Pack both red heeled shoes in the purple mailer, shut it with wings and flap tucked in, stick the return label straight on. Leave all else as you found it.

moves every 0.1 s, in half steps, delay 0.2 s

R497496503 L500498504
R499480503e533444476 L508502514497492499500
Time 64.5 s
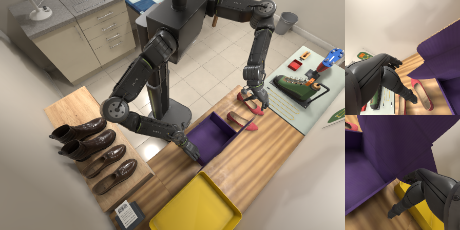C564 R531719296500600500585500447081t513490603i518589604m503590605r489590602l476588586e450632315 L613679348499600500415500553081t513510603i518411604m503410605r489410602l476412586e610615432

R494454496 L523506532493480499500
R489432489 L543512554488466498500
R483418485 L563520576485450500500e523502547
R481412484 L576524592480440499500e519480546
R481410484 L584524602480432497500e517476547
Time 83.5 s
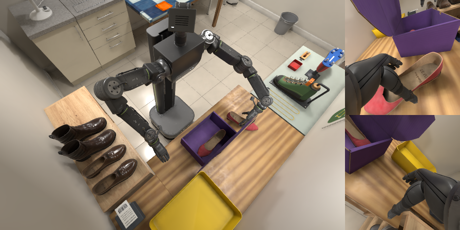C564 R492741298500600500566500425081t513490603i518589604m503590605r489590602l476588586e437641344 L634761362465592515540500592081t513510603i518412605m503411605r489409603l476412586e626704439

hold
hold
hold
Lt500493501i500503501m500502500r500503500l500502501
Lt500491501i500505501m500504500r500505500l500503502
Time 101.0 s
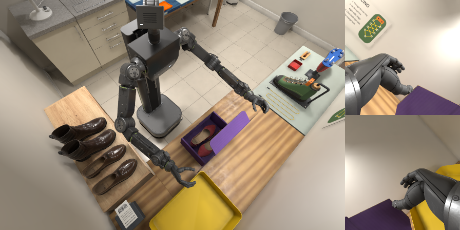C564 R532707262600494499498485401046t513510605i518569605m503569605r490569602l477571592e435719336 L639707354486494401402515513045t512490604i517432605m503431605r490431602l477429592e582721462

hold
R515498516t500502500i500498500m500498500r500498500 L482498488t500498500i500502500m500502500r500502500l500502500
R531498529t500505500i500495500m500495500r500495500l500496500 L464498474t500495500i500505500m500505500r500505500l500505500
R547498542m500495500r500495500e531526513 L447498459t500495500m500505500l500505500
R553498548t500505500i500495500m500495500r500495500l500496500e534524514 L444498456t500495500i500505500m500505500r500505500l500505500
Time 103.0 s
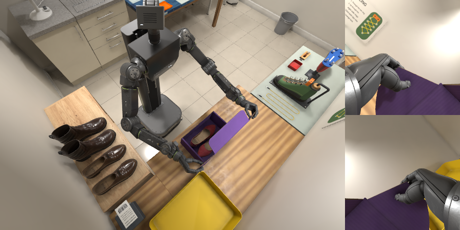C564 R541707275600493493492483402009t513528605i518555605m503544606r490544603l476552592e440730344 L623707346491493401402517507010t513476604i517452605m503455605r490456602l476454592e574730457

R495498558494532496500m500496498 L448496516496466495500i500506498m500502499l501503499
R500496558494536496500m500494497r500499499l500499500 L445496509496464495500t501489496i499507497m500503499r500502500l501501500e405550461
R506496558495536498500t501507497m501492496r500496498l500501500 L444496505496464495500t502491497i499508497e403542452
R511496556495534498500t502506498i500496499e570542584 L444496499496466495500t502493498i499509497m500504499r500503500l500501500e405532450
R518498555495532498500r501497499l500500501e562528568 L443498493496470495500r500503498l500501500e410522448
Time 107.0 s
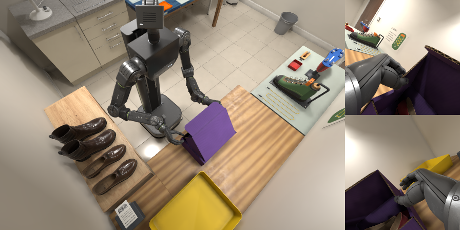C564 R521730315599513501504477403039t513515605i517570606m504564605r489564602l476567592e409736366 L586731362534509406407517468000t513470604i518457605m504458604r490460601l477461592e538751466

R541478419465426520500t500483499i500512499m500519500r500517500l500512495
R554478431465428520500t500489499i500508499e592432386
R568480445466430522500r500508499l500506497e625446403
R577482461468434522500t500498499
R575488489474450517500i500499500
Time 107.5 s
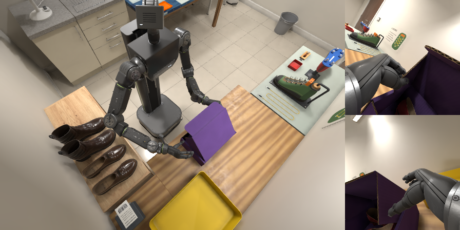C564 R531726300582532547557459429081t513492604i517588605m504588606r489587602l477585588e422719339 L586731361534509406407517468000t513470604i518457605m504458604r490460601l477461592e538751466

R564494515481470507500
R540506531481488497500i500501500
R517514532480496488500
R504514522484500487500
R501508513491500493500
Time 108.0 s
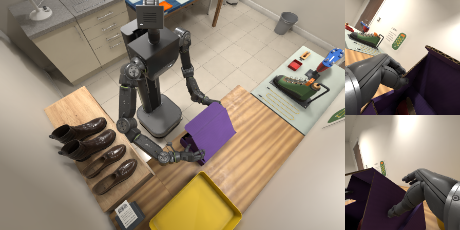C564 R542726302568544558573452451081t513491603i517586605m504588606r489589602l477587586e439717334 L586731361534509406407517468000t513470604i518457605m504458604r490460601l477461592e538751466

hold
hold
hold
L498500501t500492498i500505498m500504498
L495500504t500497499i500502499m500501499
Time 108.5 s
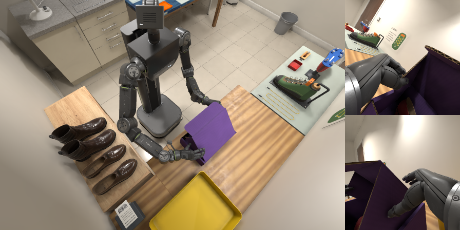C564 R542728303569544557572448454081t513491603i517587605m504588606r489589602l477587586e439719335 L586731361534509406407517468000t513470604i518457605m504458604r490460601l477461592e538751466

L492500512t500501500i500499500m500499500
R500500504499500498500 L487500520500504500500t500501500m500499500r500498500l500498500
R493510509490500491500 L482500535500516500500t500502500i500499500m500498500r500497500l500497500
R488520513481500484500t499502500 L482500546500532500500t500503500i500498500m500498500r500496500l499497500
R487528516477502479500t500504500 L497496557500554500500t500506500i500493500m500492500r500493500l499494500e581470616
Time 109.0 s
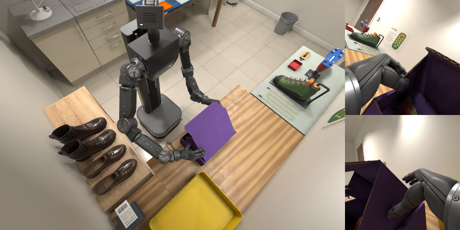C564 R542728303570544556571446455081t513490603i517587605m504588606r489589602l477587586e439719336 L584731364531509405406517471004t513472604i518454605m504457604r490459601l477459592e538751470

R489530515477502481500 L518486562501566497500t500513500i500486500m500489500r500484501l499483501e621440630
R494528511484500487500t500503501 L541450555511556485500t500517500i500484500m500480501r500481501l500477500e651408610
R497526508491500493500 L551412536520540470500t500518500i500481500m500479501r500479501l501480501e662384571
R500524504 L533382502530528451500t500518500i500481500m500478500r500479500l501481499e660372522
R499524503499500498500t500501500 L501376470538524439500t500515501i500482500m500483500r500484501l500482497e645368481
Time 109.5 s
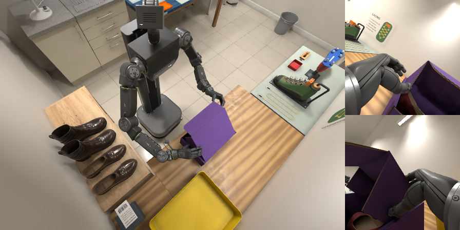C564 R540734305575543550564432463081t513494604i518589604m504588606r489589602l477587586e439726340 L587724375495514401403525509040t513489604i518437605m504437605r490438602l476437593e562738493

R501516502i500499501 L461388445542524432500t500510500m500488500r500486500l501487496
L431408429543526431500t500503500l501492497
Rt498499500i500497501 L406440421544526433500
Rt497499500m499499500 L391466421540526434500e541444380
Rt496499500i499496502 L381488423539524437500e525454374
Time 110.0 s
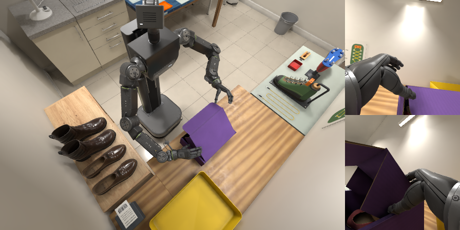C564 R540736305575543550563431463080t516497604i518590604m504589605r489589602l477587586e440727341 L579703364492547412428558538072t513503605i518419605m504419605r490418603l477418589e587715481

Rt495499499m499498499 L375498425536524440500e511456366
Rt494499499 L373504426537522442500
Ri498496501m500499500 L377506429535522443500
Rt494498499 L390510436530520451500
Rt493498500 L411512445524516462500e471462395
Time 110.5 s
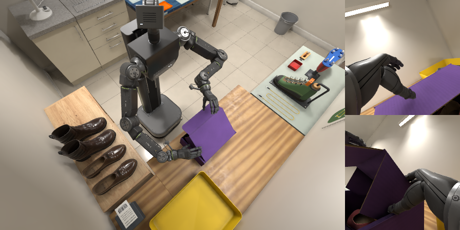C564 R540736305575543550563432463078t516497604i518587605m503588605r489589602l477587586e440727341 L553703347506571430466568566072t513503605i518419605m504418605r490418602l477417589e589706452

Rt493498499 L445508466514510477500
Rt492499499 L474504484
hold
Ri499500500
Rt492499499 L501498502
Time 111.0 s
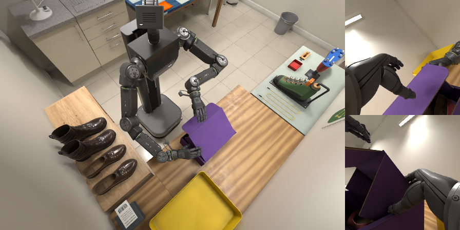C564 R540736305575543550563432463077t515497604i517586605m503588605r489589602l477587586e440727341 L542705340514577437483564575072t513503605i518419605m504418605r490418602l477417589e585701438

Rt491499499i499501500
R501504502
L503498501
L502498499
Rt490498499
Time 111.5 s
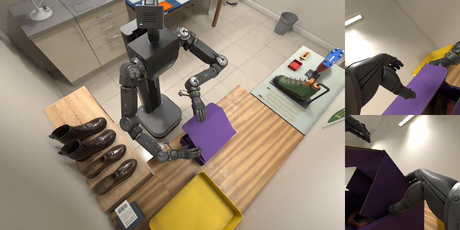C564 R539737305575543550563432463077t515498604i517587605m503588605r489589602l477587586e440727341 L542705340514577437483564575072t513503605i518419605m504418605r490418602l477417589e585701438

Ri501500500
hold
Rt490498499
hold
Rt489498499
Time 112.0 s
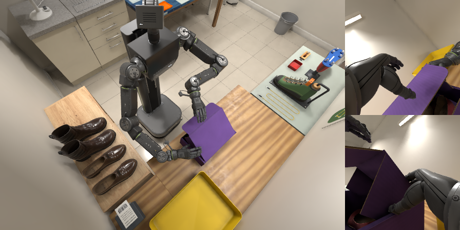C564 R539737305575543550563432463077t515499604i518588605m503588605r489589602l477587586e440727341 L542705340514577437483564575072t513503605i518419605m504418605r490418602l477417589e585701438

hold
hold
Rt489498498
hold
hold
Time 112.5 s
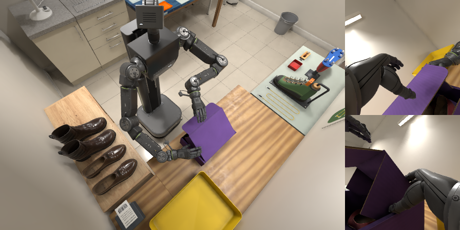C564 R539737305575543550563432463076t514499605i518588605m503588605r489589602l477587586e440727341 L542705340514577437483564575072t513503605i518419605m504418605r490418602l477417589e585701438

hold
hold
hold
hold
Rm501500500
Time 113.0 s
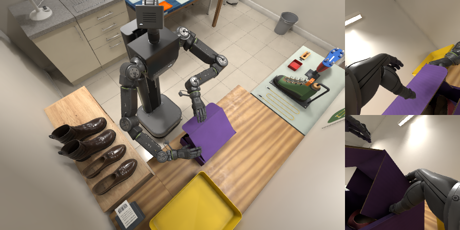C564 R539737305575543550563432463076t514499604i518588605m503588605r489589602l477587586e440727341 L542705340514577437483564575072t513503605i518419605m504418605r490418602l477417589e585701438

Rt490498499
hold
hold
Rm499500500
hold
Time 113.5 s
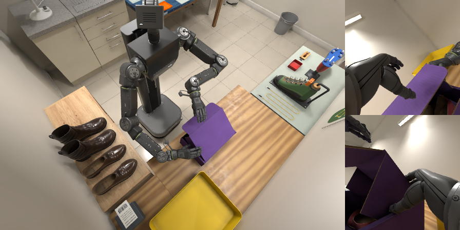C564 R539737305575543550563432463076t514500605i518588605m504588605r489589602l477587586e440727341 L542705340514577437483564575072t513503605i518419605m504418605r490418602l477417589e585701438

hold
hold
hold
hold
hold
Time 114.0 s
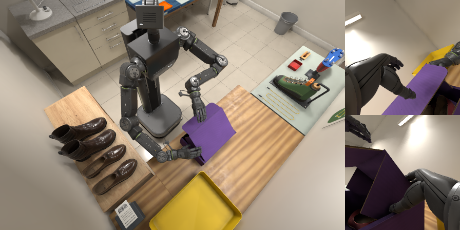C564 R539737305575543550563432463076t513500605i518588605m503588605r489589602l477587586e440727341 L542705340514577437483564575072t513503605i518419605m504418605r490418602l477417589e585701438

Rt491497498
Ri500499500
hold
Rt492496498i500498500
hold
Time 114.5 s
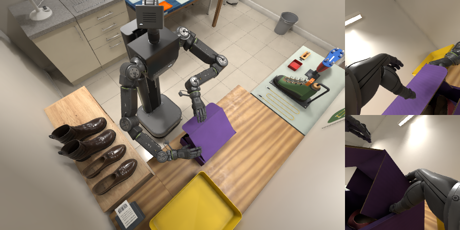C564 R540737305575543550563432463075t513500604i518587605m503588605r489589602l477587586e440727341 L542705340514577437483564575072t513503605i518419605m504418605r490418602l477417589e585701438

Rt493496499i500497501
Ri500496501
Rt494496499i500494502
Ri500493502
Ri499492502
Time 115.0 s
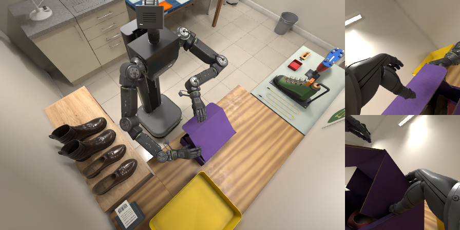C564 R540737305575543550563432463075t514499604i518586605m503588605r489589602l477587586e440727341 L542705340514577437483564575072t513503605i518419605m504418605r490418602l477417589e585701438

hold
Ri499492502
hold
Rt494497499i500492502
Ri500492501
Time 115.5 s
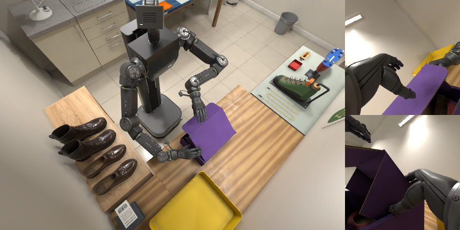C564 R540736305576542550563432463075t514499604i518584606m503588605r489589602l477587586e440727341 L542705340514577437483564575072t513503605i518419605m504418605r490418602l477417589e585701438

hold
hold
Ri499492502
Ri499491502
hold
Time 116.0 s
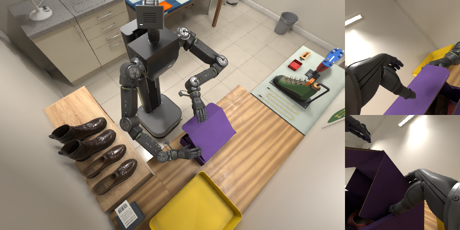C564 R540737305575543550563432463074t514499604i518583606m503588605r489589602l477587586e440727341 L542705340514577437483564575072t513503605i518419605m504418605r490418602l477417589e585701438

Rt495497499i499492501
hold
hold
hold
hold
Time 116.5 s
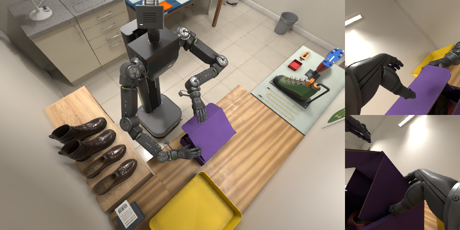C564 R540737305576543550563432463074t514499604i517582606m503588605r489589602l477587586e440727341 L542705340514577437483564575072t513503605i518419605m504418605r490418602l477417589e585701438

hold
hold
Ri500492501
hold
hold
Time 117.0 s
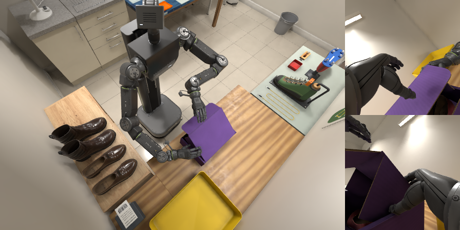C564 R540737305576543550563432463074t514499604i517581606m503588605r489589602l477587586e440727341 L542705340514577437483564575072t513503605i518419605m504418605r490418602l477417589e585701438

Ri499492502
hold
Ri499493501
hold
Ri500495500
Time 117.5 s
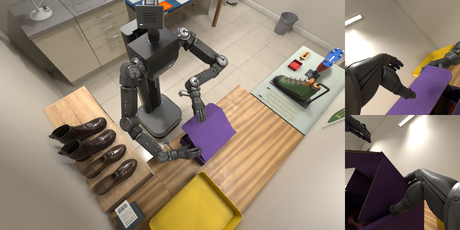C564 R540737305576542550563432463073t514499604i517580607m503588605r489589602l477587586e440727341 L542705340514577437483564575072t513503605i518419605m504418605r490418602l477417589e585701438

Ri500496500
hold
hold
hold
Ri499495501
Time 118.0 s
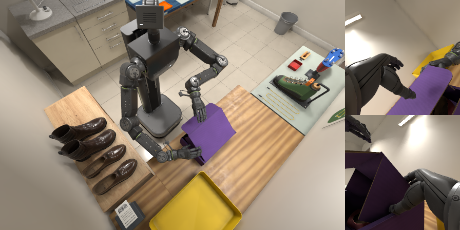C564 R540737305575543550563432463073t514499604i518581606m503588605r489589602l477587586e440727341 L542705340514577437483564575072t513503605i518419605m504418605r490418602l477417589e585701438

Ri499494501
hold
hold
Ri500493501
hold
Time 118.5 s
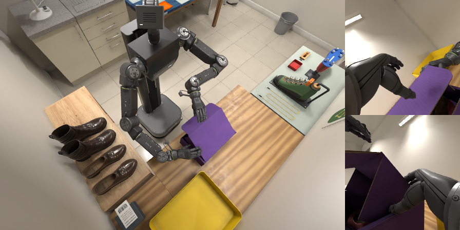C564 R540737305575543550563432463073t514499604i517581606m503588605r489589602l477587586e440727341 L542705340514577437483564575072t513503605i518419605m504418605r490418602l477417589e585701438

hold
hold
hold
hold
hold
